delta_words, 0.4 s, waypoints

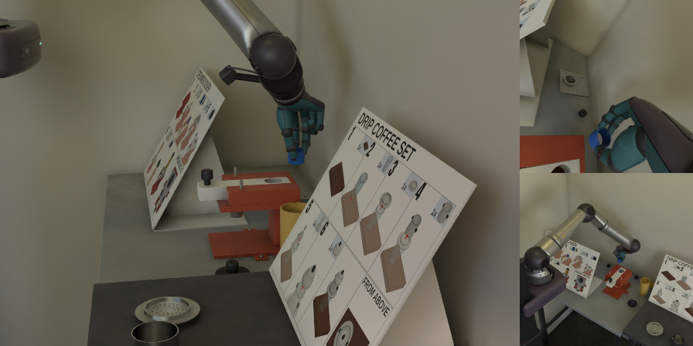R 66 378 1475, 9 99 7, 36 -10 93, 22, tips 15 27 124, 25 65 125, 6 64 125, -10 41 57, -21 41 52. Base. Camera 509, 0 28 96, 100 1 0

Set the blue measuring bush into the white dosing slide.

R left 46 down 7 near 52 tipaway 4 cw 15 tipleft 2 close 15t503533486i497483494m499485493r499501499l500501499 B500500500
